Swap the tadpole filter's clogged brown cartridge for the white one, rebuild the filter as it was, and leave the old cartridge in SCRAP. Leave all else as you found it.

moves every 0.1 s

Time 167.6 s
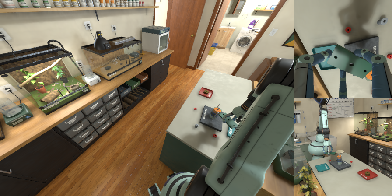C543 R649647345501600499481501598065t500460646i536520646m465520646e591535303

R498475507500506500500
R497481515500511500500
R495486527500519500500
R492489536500527501500i490496498m510496498
R490494542500532501500
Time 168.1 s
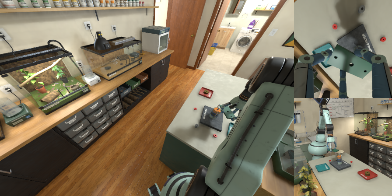C543 R646638358500600499515501599065t500461646i535520646m465520646e588535305

R491500543500532500500
R492506539500529500500
R494511531500524500500
R496513518501515500500
R499512507501506500500
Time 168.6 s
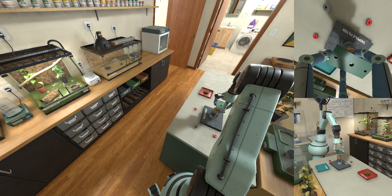C543 R643643374500600499555501584064t500461646i535521646m465520646e589545315

R500507501
R500502500
hold
R500500500
R500501500
R500505500
